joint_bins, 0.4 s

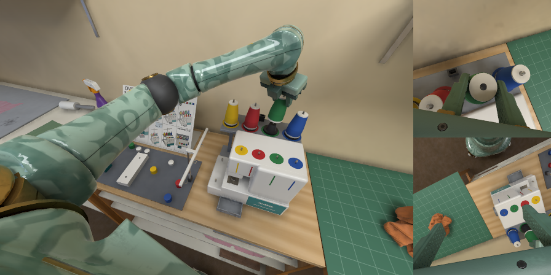R joints 154 29 -96 90 -94 143 -168, 324 -129 644, 0 0 -100, 0 100 0, 110. L joints 88 16 -67 78 87 -99 -112, 641 49 375, 54 -17 -83, -32 -95 -1, 37. Torso joints 366. Base. Head 30 45. Camera 127 40 646, 62 35 -70, 50 -87 0

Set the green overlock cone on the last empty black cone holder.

128 128 128 128 128 128 128 255 115 130 124 132 113 141 126 63 128 128 128 128 128 128
